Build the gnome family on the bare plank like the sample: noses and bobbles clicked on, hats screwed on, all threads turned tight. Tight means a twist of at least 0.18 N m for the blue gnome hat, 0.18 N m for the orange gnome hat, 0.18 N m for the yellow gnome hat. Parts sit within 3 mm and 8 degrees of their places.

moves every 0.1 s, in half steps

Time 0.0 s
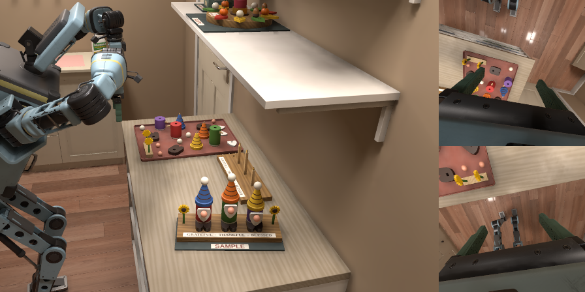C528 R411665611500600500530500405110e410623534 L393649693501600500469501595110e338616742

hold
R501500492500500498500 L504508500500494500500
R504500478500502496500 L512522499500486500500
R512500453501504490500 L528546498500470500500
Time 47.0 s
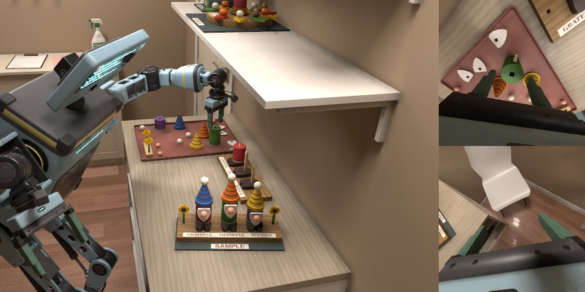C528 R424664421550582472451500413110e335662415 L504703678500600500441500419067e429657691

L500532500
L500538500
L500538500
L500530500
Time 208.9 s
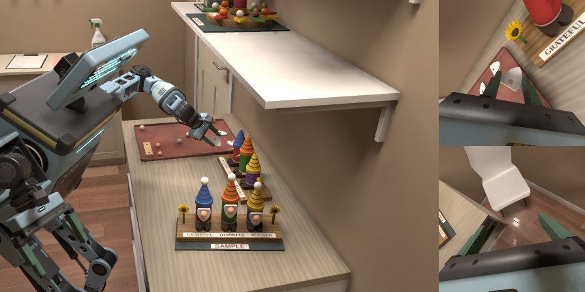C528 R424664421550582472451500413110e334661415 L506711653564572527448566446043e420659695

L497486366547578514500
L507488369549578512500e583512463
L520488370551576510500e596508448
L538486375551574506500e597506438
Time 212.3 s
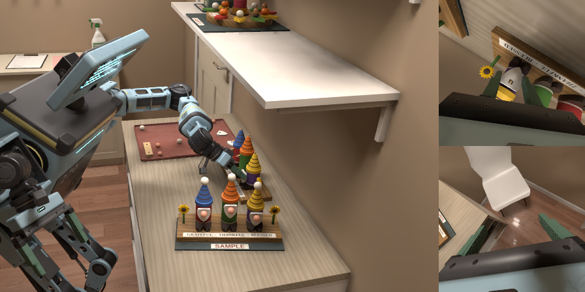C528 R424664421550582472451500413110e334661415 L533711585576565497473536589043e465664659

L510498505
L506500504e502490498
L504500502e502492498
hold
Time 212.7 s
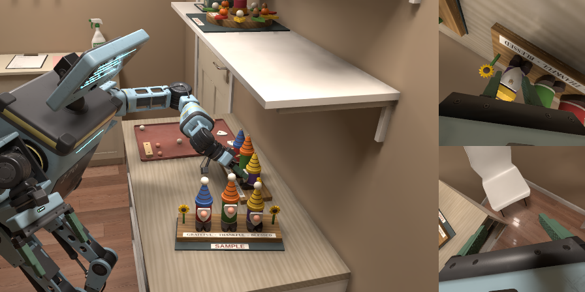C528 R424664421550582472451500413110e334661415 L534711586576565496473536589043e465663658

hold
L500500502500500500510
hold
L500500500
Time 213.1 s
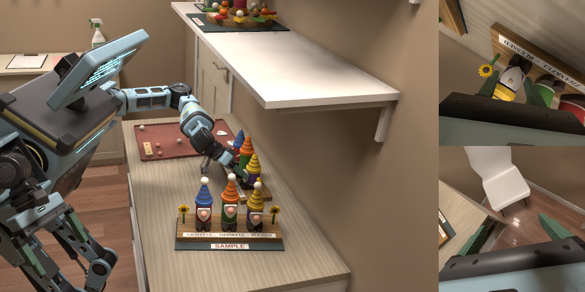C528 R424664421550582472451500413110e334661415 L534711586576565497473536589053e465663659

hold
hold
hold
L494500498
L488500497
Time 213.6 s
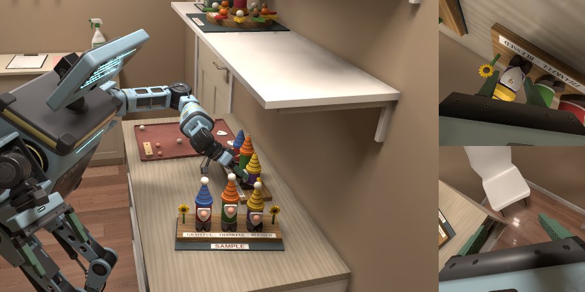C528 R424664421550582472451500413110e334661415 L534711586576565497473536589053e465663658

L476498498496496500500
L464496505490490501500
L452490530478476502500
L447482558462462503500
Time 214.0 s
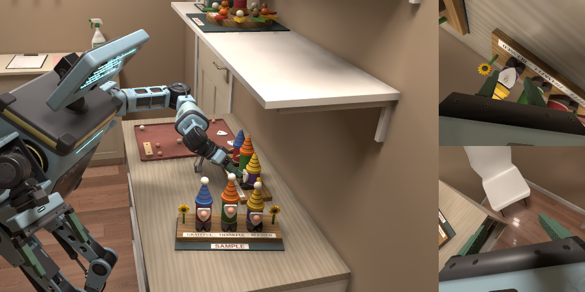C528 R424664421550582472451500413110e334661415 L526710588576565498465544583053e463664662

L445474587446446502500
L444470605436434503500
L453468610434428503500
L465468611434428501512
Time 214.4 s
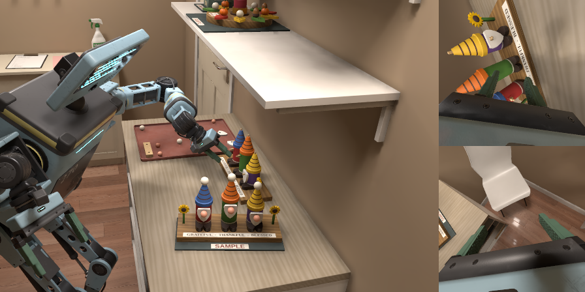C528 R424664421550582472451500413110e334661415 L514703610574567503436570532053e447664680

L487470613432426499500
L507474612434426497500
L523482613435426495500
L531488614435426495500
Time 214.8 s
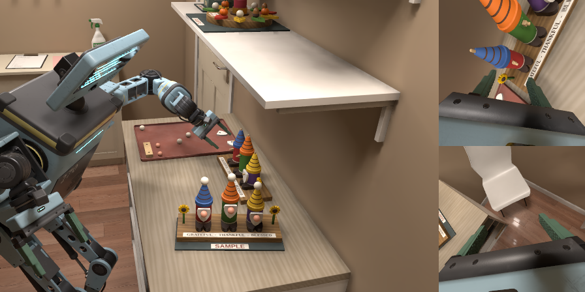C528 R424664421550582472451500413110e334661415 L515698635572568509440569458065e429660691

L533496612435426493500
L531506610437426491500
L529526608439428489500
L528546604443430489500
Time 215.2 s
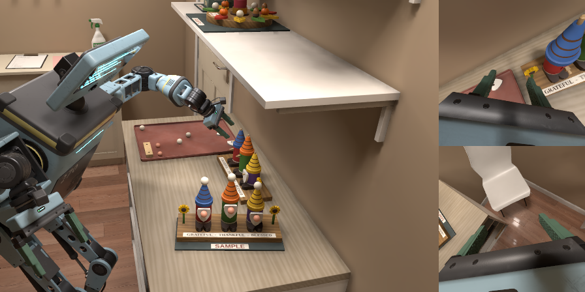C528 R424664421550582472451500413110e334661415 L522699659570570514482537409065e420658695

L526562594449436490500
L523566580455446490500
L517552559467460491500
L509532533482476495500
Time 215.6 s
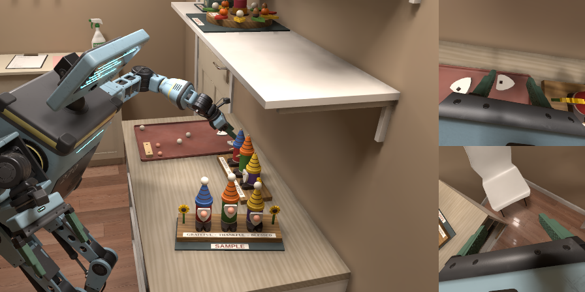C528 R424664421550582472451500413110e334661415 L527712677568571519523503403065e419659695

L503514514492488499500
hold
L500500500
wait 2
L500504500
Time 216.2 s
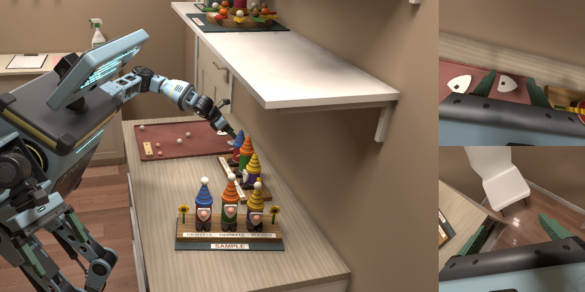C528 R424664421550582472451500413110e334661415 L527714679568571520528500404065e420659695

L500508500502502500500
L498520500
L498532500
L500538500
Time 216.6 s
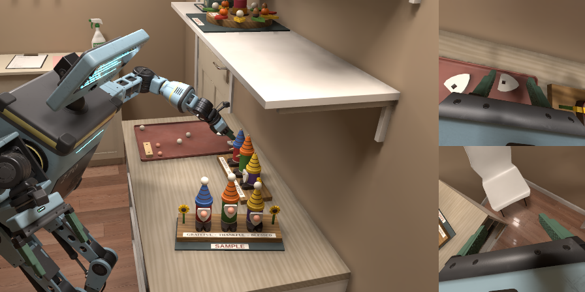C528 R424664421550582472451500413110e334661415 L527718679568571520527500404065e420660694

L500538500
L500528500
L500516500
L500508500
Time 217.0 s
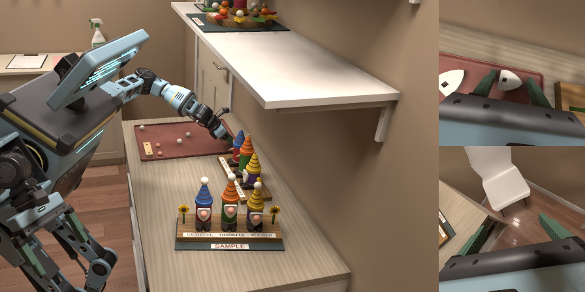C528 R424664421550582472451500413110e334661415 L527724679568571520527500404065e422661694

hold
hold
L500500500500500500475
hold
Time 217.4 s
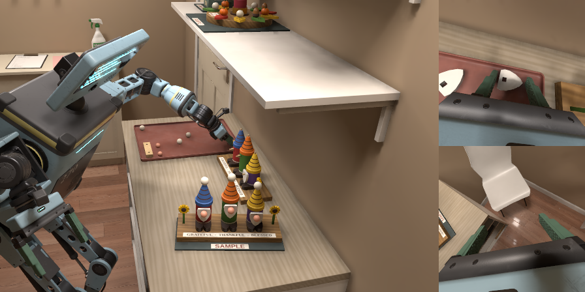C528 R424664421550582472451500413110e334661415 L527725679568571520527500404053e422661694

hold
hold
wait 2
L498492500500498500500
L494484498500494500500
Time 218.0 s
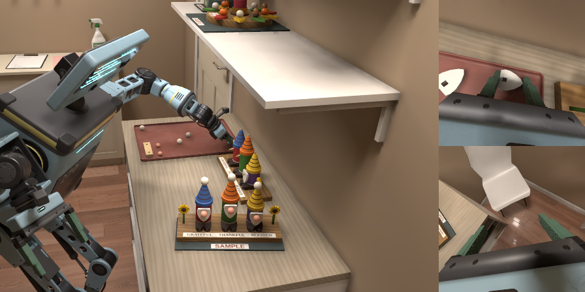C528 R424664421550582472451500413110e334661415 L527724679568571520528500404049e422661694

L482480495500480500500
L471480490500466502500
L463490487500458502500
L461502485502456500500
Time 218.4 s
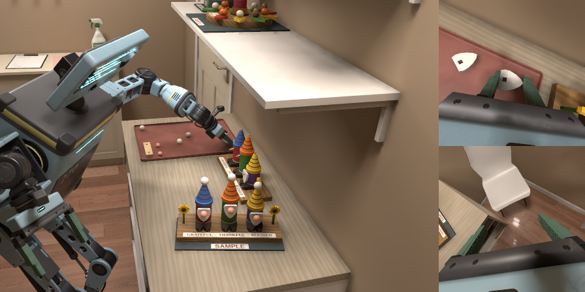C528 R424664421550582472451500413110e334661415 L520721676560571537552500415049e423661694

L473512490502468498500
L488518495500484500500
L494520498500494500500
L498514500500498500511
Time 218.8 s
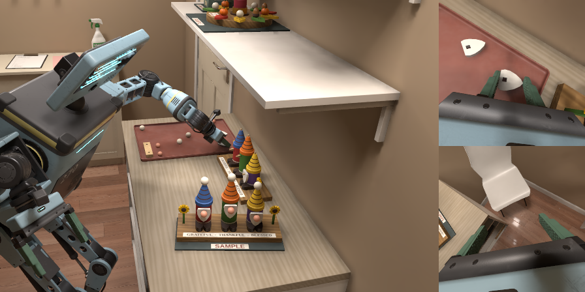C528 R424664421550582472451500413110e334661415 L517724675556570544562500421049e426663692

hold
L500502500
hold
hold
hold
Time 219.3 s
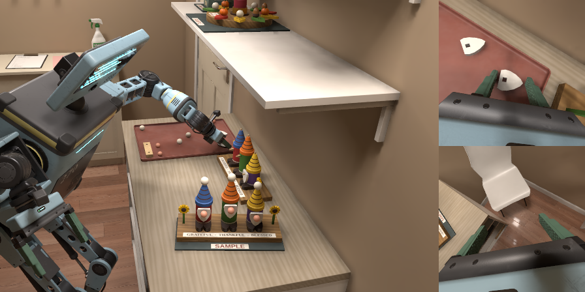C528 R424664421550582472451500413110e334661415 L517725675556570544562500422060e426663692

L500490500500510502500
L500480500498520506500
L500472502495538508500
L500468502495554510500
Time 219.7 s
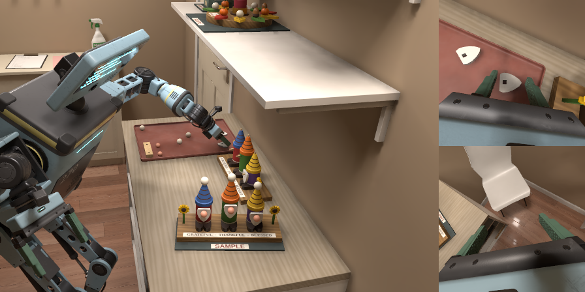C528 R424664421550582472451500413110e334661415 L517720676560574530544501410060e421660694

L498472500495560508500
L498482500495562506500
L498486502496558502500
L496490500498550498500
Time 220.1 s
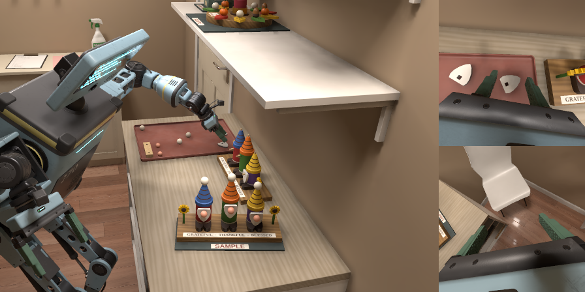C528 R424664421550582472451500413110e334661415 L517716676564577501501500400060e411655697

L496492500498546496500
L498494500498544496500
L498494500498544496500
L498494500497542492500
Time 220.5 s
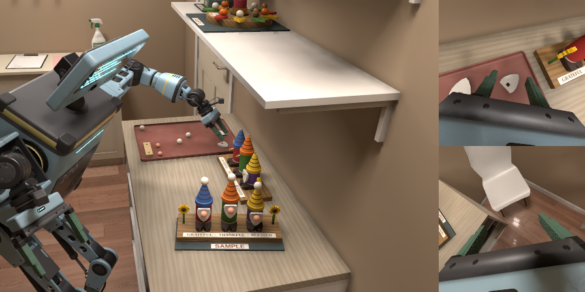C528 R424664421550582472451500413110e334661415 L516715676563575478468499405060e408653697

L496492500497540490500
L496494500497534492500
L498496498500524494500
L500498498500512496500
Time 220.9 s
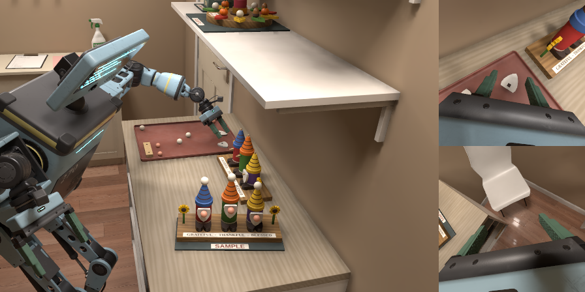C528 R424664421550582472451500413110e334661415 L515714676561571464449500414060e408654697

hold
hold
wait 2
L500504498
L500508496
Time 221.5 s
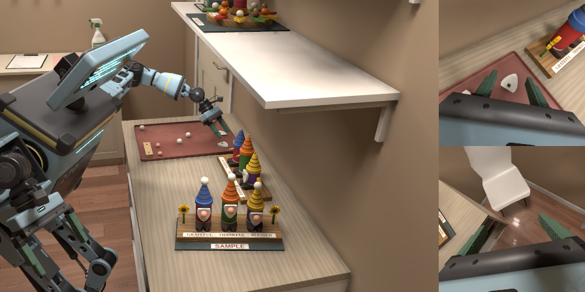C528 R424664421550582472451500413110e334661415 L515714676561571464448500414060e408654697

L500520496500502500500
L500532498
L500540500
L500542502
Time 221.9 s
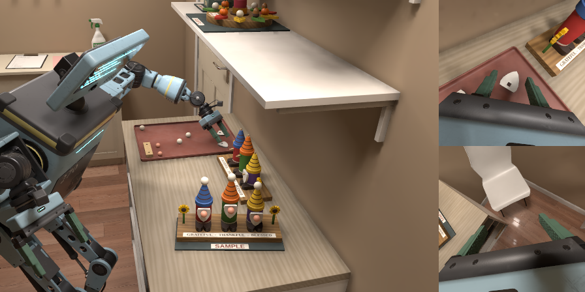C528 R424664421550582472451500413110e334661415 L515720675560571463448500415060e410655697

L500532500
L500518500
L500508500
hold
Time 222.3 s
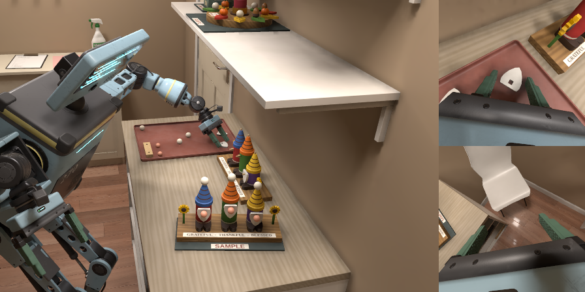C528 R424664421550582472451500413110e334661415 L515725675560571463448500415060e411656697

L500500500
L500500500500500500474
hold
hold
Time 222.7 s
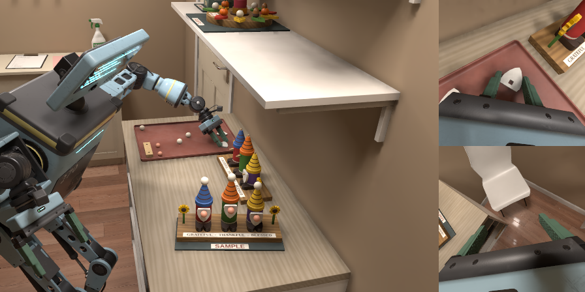C528 R424664421550582472451500413110e334661415 L515725675560571463448500415043e411656697

hold
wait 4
L498490496502502500500
L497480490506504498500
L492466473519514490500
